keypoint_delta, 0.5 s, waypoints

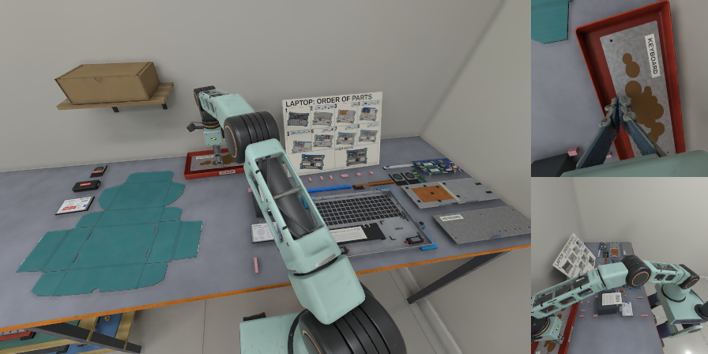R -193 545 651, 0 100 1, -18 -1 98, 1. Base. Camera 1384, 0 69 72, 100 0 0

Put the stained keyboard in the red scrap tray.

R500508500503500485497500515 B500500500
